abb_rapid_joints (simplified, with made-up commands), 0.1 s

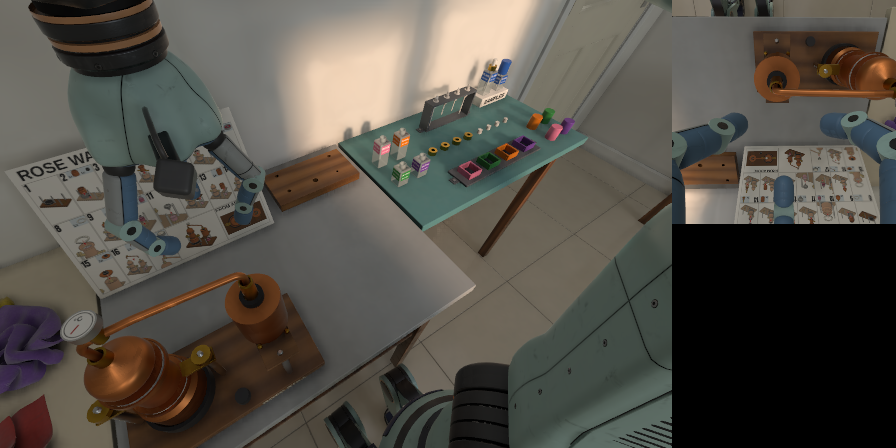R joints -37 -12 91 -6 91 -23, 282 184 399, 1 2 -100, 50 87 2, 65, tips 0 -40 147, 35 20 146, -35 20 147. Torso joints 184. Base. Camera 42 170 627, 53 -33 -78, -52 -85 0
MoveAbsJ [-37.3,-11.6,91.2,-5.8,90.8,-23.4], v10, fine, tool0;
g_MoveTo 64.5;
Set_thumb [0.0,-40.3,146.5];
Set_index [34.7,20.2,146.4];
Set_middle [-35.1,20.1,147.0];
Set_torso [183.6];
Set_base [0.0,0.0,0.0];

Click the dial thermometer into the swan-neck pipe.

MoveAbsJ [-37.0,-11.7,91.9,-6.1,90.4,-23.8], v50, fine, tool0;
g_MoveTo 64.7;
Set_index [35.7,21.0,145.8];
Set_middle [-35.4,20.1,147.0];
Set_base [0.1,0.0,0.0];
